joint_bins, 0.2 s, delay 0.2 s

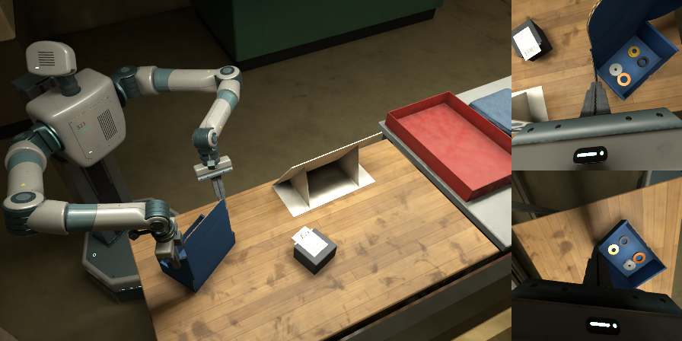R joints 111 31 -116 81 -72 76 8, 713 -224 197, 6 0 -100, -60 80 -3, 2. L joints 96 30 -92 103 79 -73 40, 678 64 189, 33 -19 -92, -57 -82 -3, 2. Torso joints 675. Base. Camera 1311 -591 1348, -39 54 -74, 83 56 -3

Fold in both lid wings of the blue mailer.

135 130 122 146 120 114 196 0 128 109 124 129 113 105 198 0 126 128 128 128
